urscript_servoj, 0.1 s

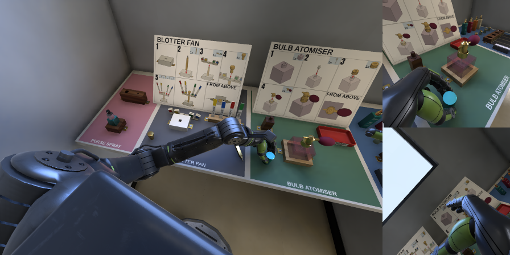R joints 9 22 18 139 -125 60 -103, 448 -197 328, 45 89 -4, 89 -45 7, 96, tips 15 -12 123, 21 106 124, 4 106 125, -13 107 122, -28 104 102. L joints 28 13 -44 103 30 -62 53, 467 -76 39, -10 -60 -79, -98 18 -1, 26, tips 15 -22 125, 24 -63 126, 6 -63 126, -10 -40 66, -21 -39 59. Torso joints 415. Base. Camera 87 36 557, 54 30 -79, 49 -87 0
servoj([0.1655, 0.3901, 0.3061, 2.4250, -2.1890, 1.0497, -1.7980]) # right
rq_move(0) # right
set_thumb([0.015, -0.012, 0.123]) # right
set_index([0.021, 0.106, 0.124]) # right
set_middle([0.004, 0.106, 0.125]) # right
set_ring([-0.013, 0.107, 0.122]) # right
set_little([-0.028, 0.104, 0.102]) # right
servoj([0.4958, 0.2337, -0.7672, 1.7995, 0.5218, -1.0784, 0.9277]) # left
rq_move(185) # left
set_thumb([0.015, -0.022, 0.125]) # left
set_index([0.024, -0.063, 0.126]) # left
set_middle([0.006, -0.063, 0.126]) # left
set_ring([-0.010, -0.040, 0.066]) # left
set_little([-0.021, -0.039, 0.059]) # left
set_torso([0.415])
set_base([0.000, 0.000, 0.0000])

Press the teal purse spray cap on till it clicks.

rq_move(228) # left
set_thumb([0.015, -0.030, 0.123]) # left
set_index([0.023, -0.057, 0.125]) # left
set_middle([0.006, -0.062, 0.125]) # left
set_ring([-0.010, -0.040, 0.065]) # left
set_little([-0.021, -0.040, 0.059]) # left
